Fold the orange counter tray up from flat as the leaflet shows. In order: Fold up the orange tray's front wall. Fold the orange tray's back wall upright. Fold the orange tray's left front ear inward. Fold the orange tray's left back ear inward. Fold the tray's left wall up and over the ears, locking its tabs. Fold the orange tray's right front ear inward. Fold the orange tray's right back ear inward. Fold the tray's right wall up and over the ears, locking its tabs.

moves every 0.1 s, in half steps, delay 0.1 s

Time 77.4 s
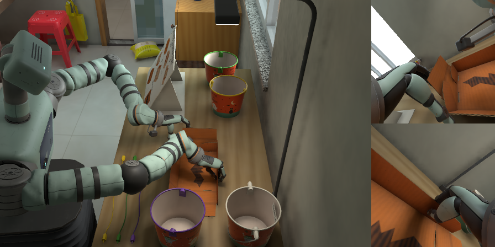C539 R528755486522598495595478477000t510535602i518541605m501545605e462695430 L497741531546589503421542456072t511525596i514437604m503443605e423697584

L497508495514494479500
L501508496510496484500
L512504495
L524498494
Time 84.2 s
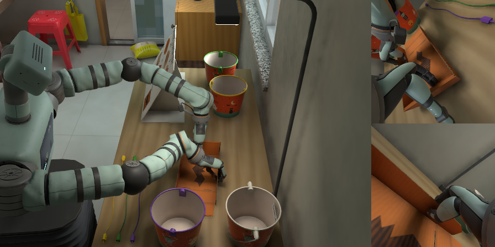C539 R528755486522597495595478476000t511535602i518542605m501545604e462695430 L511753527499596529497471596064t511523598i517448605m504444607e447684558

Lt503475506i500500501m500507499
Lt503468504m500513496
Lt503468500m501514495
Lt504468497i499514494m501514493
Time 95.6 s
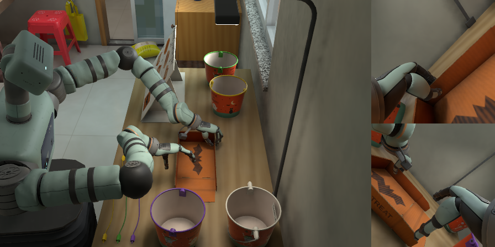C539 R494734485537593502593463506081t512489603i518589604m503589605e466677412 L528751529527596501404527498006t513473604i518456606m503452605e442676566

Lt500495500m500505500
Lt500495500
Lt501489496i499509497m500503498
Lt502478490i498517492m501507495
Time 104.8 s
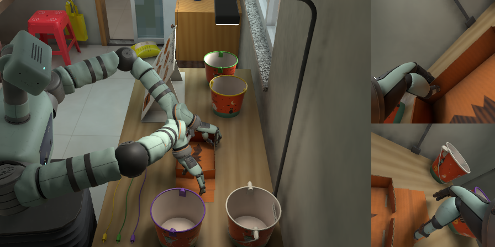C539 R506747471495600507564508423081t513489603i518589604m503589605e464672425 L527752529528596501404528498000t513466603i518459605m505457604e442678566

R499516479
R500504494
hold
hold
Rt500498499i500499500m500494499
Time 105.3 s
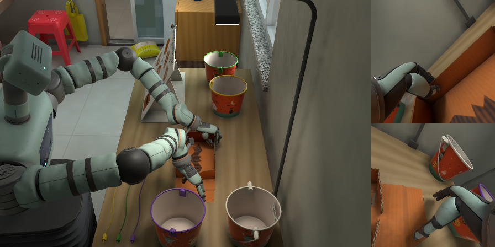C539 R505750467495600507564508423081t513489603i518589604m503589605e465673420 L527752529528596500404528498000t513466603i518459605m505457604e442678566

Rt499490496i500495502m500482501
Rt498486493i501483503
Rt498487494i501482503m500486501
Ri500483502m500486500
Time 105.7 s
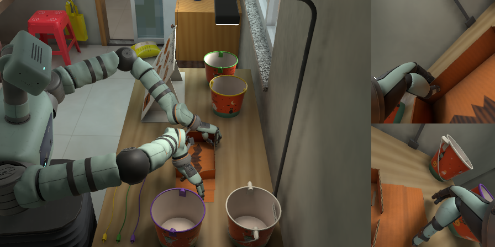C539 R505750467495600507564508424081t512479599i518578607m503574606e465673420 L527752529528596501404528498000t513466603i518459605m505457604e442678566

Ri499487500m500487499
Rm500488499
Ri500495499
Ri500496499
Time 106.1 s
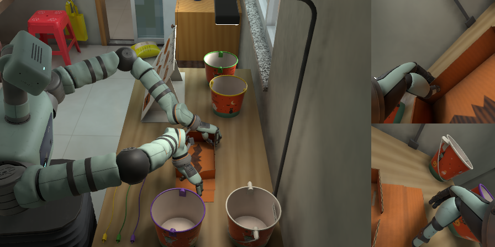C539 R505750467495600507564508424069t512479599i518562608m503559606e465673420 L527752529528596501404528498000t513466603i518459605m505457604e442678566

Rt500495497i500496499
Ri500496498
hold
R505504495 L498516500500500498500
R522520479 L492492500501500488500
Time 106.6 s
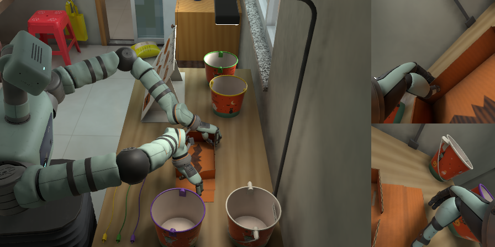C539 R505750467495600507564508424069t512475596i518556605m503556605e465673420 L527752529528596501404528498000t513466603i518459605m505457604e442678566

R535536466500502502500 L486464499500500477500
R524530477 L484452498499502473500
R505514495 L480460499500502473500e480508524
R496504509 L484476498500500484500e491508510
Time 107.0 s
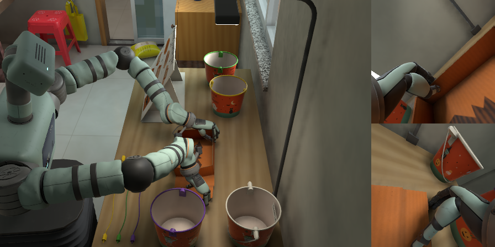C539 R511757462493600506563509423069t512475596i518557605m503556605e466678418 L526745529543590500410543498000t513466603i518459605m505457605e438680572

R496498516 Le500508500
R498500516
R500498515500498500500
R499494506499494498500 L502504499501500504500
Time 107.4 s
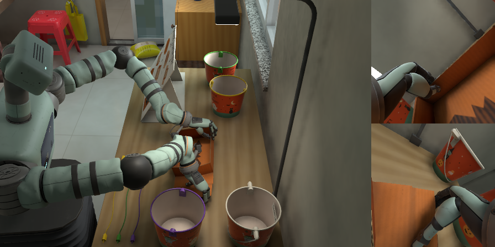C539 R511757466494600506563509423069t512475596i518557605m503556605e465680421 L525744529547588500412547498000t513466603i518459605m505457605e436680574

R494488499495490495500 L505508497500500508500
R494478499494488492500i500498501 L507516496500500515500
R497470503495488495500 L509522496501500521500
R498468510495488495500i499497501 L509524496501500521500
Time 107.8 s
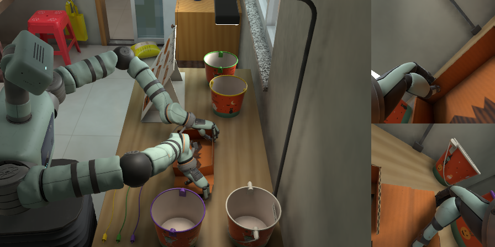C539 R511754466498600502569503428069t512475596i518557606m503556605e465678422 L526747529539592500408539498000t513466603i518459605m505457605e438679572

R497466514493488494500i499497500 L507526498501500519500
R496464517493486494500i500497499 L504520499501500513500
R497462522494484492500i501502499 L500514498i497522488
R497464528492484490500i502507499 L498510500
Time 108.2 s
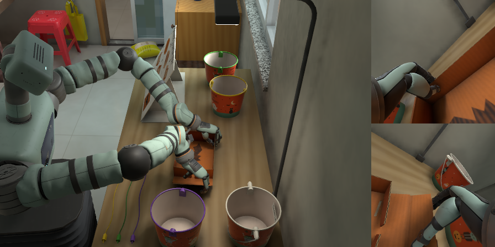C539 R511747470502600498576497435068t512475596i517555606m503556605e464673423 L528752528528596501404528498000t512466603i518459605m505457605e442678567

R500466533492484490500i502507499
R499466543494484492500i502506499
R500468549496486493500i501501500
R500480531497492495500i499496500
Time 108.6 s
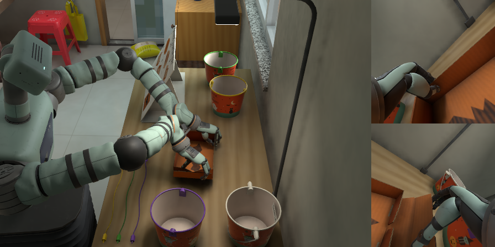C539 R511739478510599493583488445072t512475596i519562605m503556605e462670429 L527752528528596501404528498000t512466603i518459605m505457605e442678566

R502492509i498491501
Ri498492500
hold
hold
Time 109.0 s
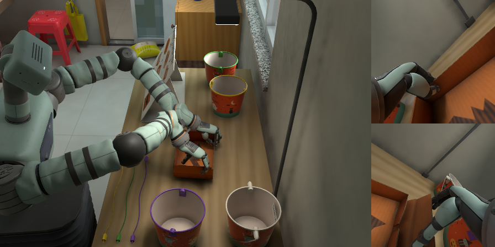C539 R511738481511599493584487447068t512475596i517555605m503556605e461670432 L527752528528596501404528498000t512466603i518459605m505457605e442678566

hold
R498498500
hold
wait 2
R478500515502498490500 L500512500
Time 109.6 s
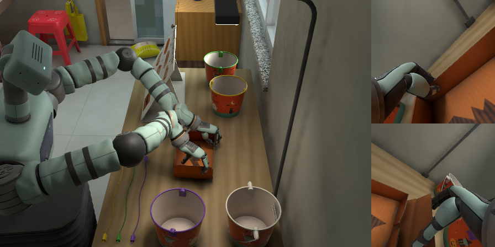C539 R511738481511599493584487447068t512475596i517554605m503556605e461669432 L527752528528596501404528498000t512466603i518459605m505457605e442678566

R455500530507496481500 L500514500
R440502534509498482500
R436504533510502484500e476468539
R452504525511498490500e474460539 Le503504495
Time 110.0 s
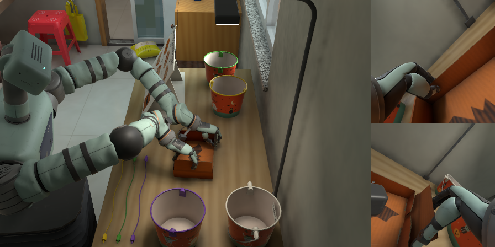C539 R501738487523597498582479447068t512475596i517554605m503556605e459666435 L527752528528596501404528498000t512466603i518459605m505457604e442678566

R475502516507490496500e480468522
R497500512506478501500e498482493
R512498509503470505500
R516500508500466506500
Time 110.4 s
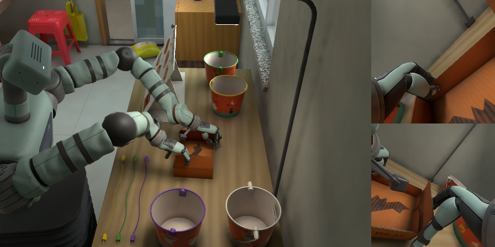C539 R496739492526596506587479456068t512475596i517554605m503556605e456659440 L527752528528596501404528498000t512466603i518459605m505457605e442677566

R514500510501464504500
R507502512500464502500
R503506513498464501500
R503508513496464501500
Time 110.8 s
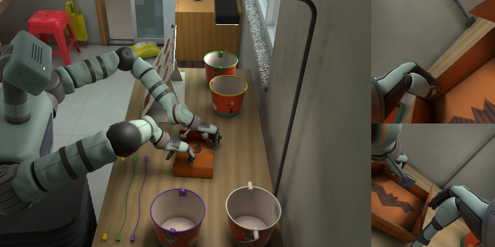C539 R498739494521597512597482481067t512475596i517553605m503556605e459661432 L527752528528596501404528498000t512466603i518459605m505457604e442677566

R501512513496464501500
R499516514496464499500
R497518512496464501500
R495518511495466505500
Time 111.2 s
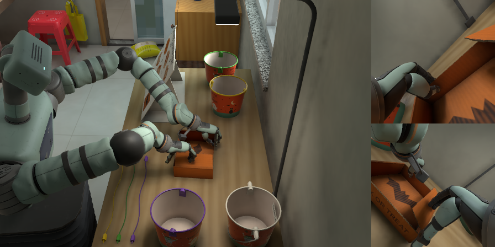C539 R498742497517598513598481509068t512475596i517554605m503556605e462664427 L527752528528596501404528498000t512466603i518459605m505457604e442677566

R496520507494470509500
R499518506492474516500e501502494
R499518504487478526500m500501500e499500504
R498516500483482527500
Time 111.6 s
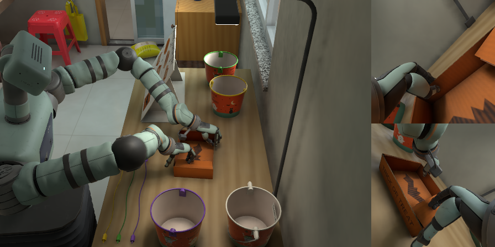C539 R497747499505599510595492532067t512475596i517554605m503556605e463666424 L527752528528596501404528498000t512466603i518459605m505457604e442677566

R499516498483484527500
R507516496485478519500
R516516494490470508500
R523514491493466502500m500500501
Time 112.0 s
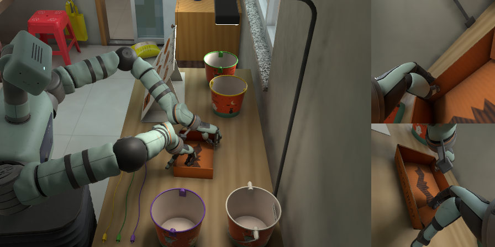C539 R497750498489599497588511546068t512475596i517554605m504557605e463668426 L527752528528596501404528498000t512466603i518459605m505457604e442677566

R523512489493464502500
R518506492493464502500m500500502
R515504491493466502500
R511502490493466502500
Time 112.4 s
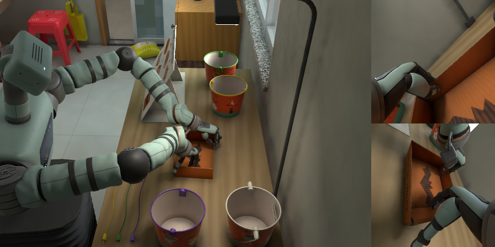C539 R501752497489599489572516567068t512475596i517554605m504557606e465675423 L527752528528596501404528498000t512466603i518459605m505457604e442677566

R506502491493464502500m500499499
R506502491493464504500m499498497
R506500493493464504500m499499497
R506500493493464504500m499499497
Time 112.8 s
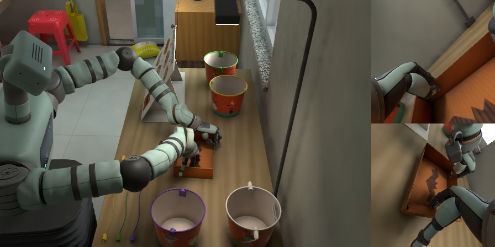C539 R503753495490598481551522583068t512475596i517554605m503557605e465681421 L527752528528596501404528498000t512466603i518459605m505457604e442677566

R506502491495466505500
R506500493495468505500m500498499
R504500493493472502500m501497501
R503500495496478501500m501496502
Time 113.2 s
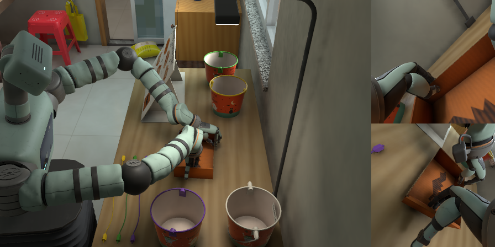C539 R504753494492596474527527592068t512475596i517554605m503557603e465687423 L527752528528596501404528498000t512466603i518459605m505457604e442677566

R503502495498482501500m502494502
R501502494498490501500m501495502
hold
Rm499496500
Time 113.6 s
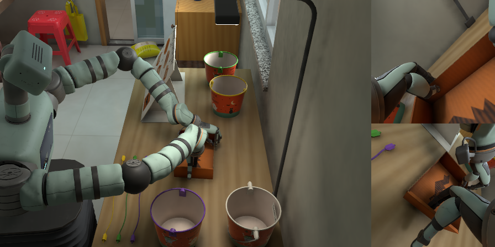C539 R505753494495596472517529594068t512475596i517554605m505556607e464689425 L527752528528596501404528498000t512466603i518459605m505457604e442677566

Rm499497498
Rt500501501i500492500m499500498
Rt500506503i500487496m499501498
Rt501514506i501499499m500501499
Rt502517506i500502500m500496500
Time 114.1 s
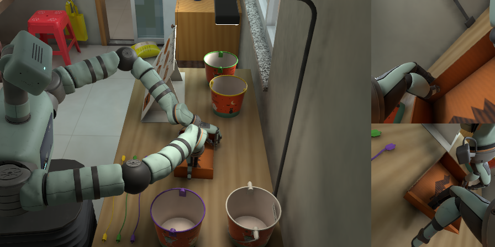C539 R504753493495596472517529594061t512480599i517551605m503556605e464689425 L527752528528596501404528498000t512466603i518459605m505457604e442677566

Rt503521506i500503500m500487496
Rt504529505m500490497
Rt503531502m500501500
Rt503531498i500491499m501491500
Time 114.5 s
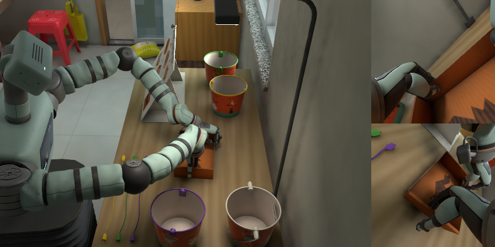C539 R504753493495596472517529594035t515507607i518554605m503555605e464689425 L528752528528596501404528498000t512466603i518459605m505457604e442677566

Rt503531494i500487497m501485494
Rt503526492i500486496m501485493
Rt503529488i499484493
Ri499484493
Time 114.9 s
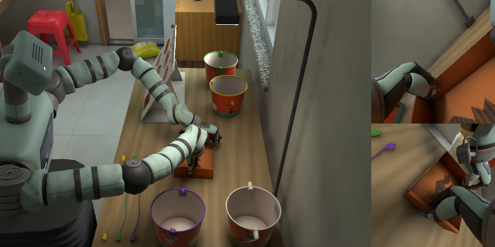C539 R505753493495596472517529594009t518528605i519549605m504552605e464689425 L528752528528596501404528498000t512466603i518459605m505457604e442677566

Rt502526488i498485492m500492496
Ri498485492m500494497
Rm500495498
hold
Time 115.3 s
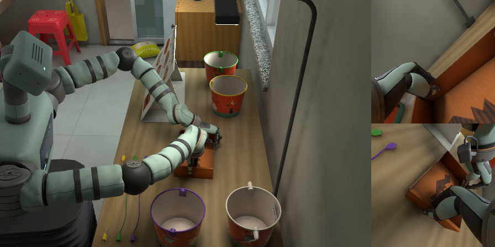C539 R504753493495596471517529594002t517532604i515545603m504548603e464689425 L528752528528596501404528498000t512466603i518459605m505457605e442677566

R502502500
R502504500
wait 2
R502500500t502513495i501496499m500498499
R502498500t500501500i500500501m500499500
Rt500499500i500501500m500501500
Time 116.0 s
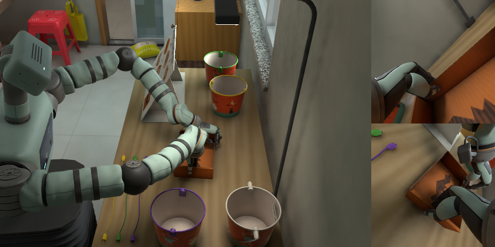C539 R504753493494596471517529594003t517531604i514546603m504548603e464689425 L528752528528596501404528498000t512466603i518459605m505457605e442678566

R502496500t500499500i499501499m500502500
R502476500t500499499i499502499m500503500
R500456500t500499499i499502500m500503500
R498448491502504500500t498490499i500510501m500510501e504462483
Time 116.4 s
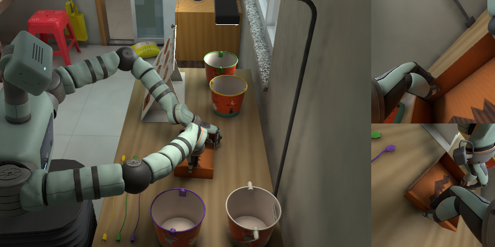C539 R505750493495596471517529594008t517528605i514548603m504550603e464688425 L528752528528596501404528498000t512466603i518459605m505457604e442677566

R497452481504508499500t497484500i500515502m500511502
R494470474504510499500t497488500i502512502m500510502
R495488472506510500500t498494500i502507501
R497500481504508499500
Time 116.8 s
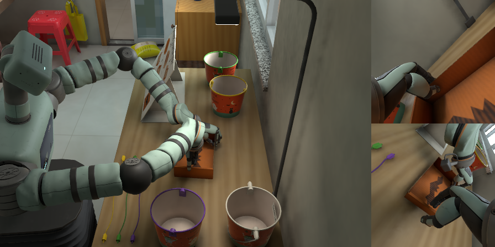C539 R504742489494597475523526594034t514515604i515561605m503562605e466680418 L528752528528596501404528498000t512466603i518459605m505457605e442677566

R499508489502504500500t499500500i503501500
R499512496t499501500i502501500
R500512500
R500508500
